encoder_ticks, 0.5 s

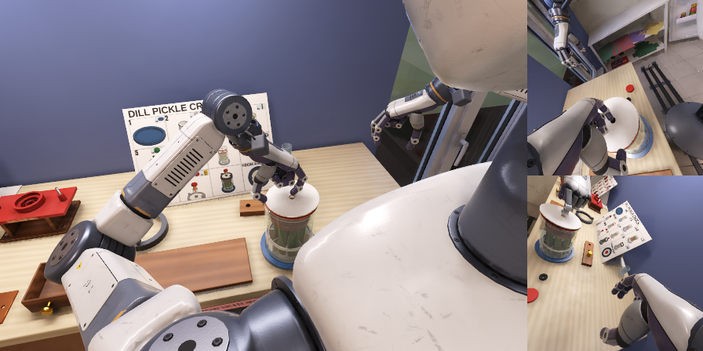R joints 81 88 -73 117 103 -62 -15, 454 -341 216, 0 0 -100, 73 68 0, 62, tips 14 8 124, 23 85 126, 6 85 125, -10 40 66, -22 39 60. L joints 64 25 -53 113 88 -92 -6, 405 9 196, -14 11 -98, -3 99 12, 36, tips 15 -12 112, 15 -82 113, 6 -43 74, -10 -40 66, -22 -39 59. Torso joints 746. Base. Camera 2 203 621, 72 -29 -63, -39 -92 -2
2970,3046,1222,3383,3218,1346,1875,62,14,8,124,23,85,126,6,85,125,-10,40,66,-22,39,60,2776,2338,1441,3333,3050,1003,1981,36,15,-12,112,15,-82,113,6,-43,74,-10,-40,66,-22,-39,59,746,0,0,2048

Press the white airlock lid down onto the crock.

2970,3044,1222,3381,3218,1345,1876,62,15,8,124,23,85,126,6,85,125,-10,41,66,-21,39,60,2758,2341,1431,3336,3033,1016,1973,36,15,-12,112,15,-82,113,6,-44,75,-10,-40,66,-21,-40,59,746,0,0,2048
